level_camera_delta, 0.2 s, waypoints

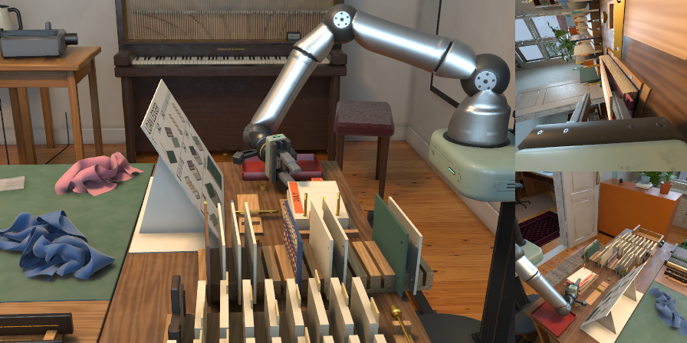R 89 505 1296, 39 18 -90, -1 98 19, 39. Base. Camera 575, 0 35 94, 100 -1 0

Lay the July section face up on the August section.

R497497529500500500499 B500500500
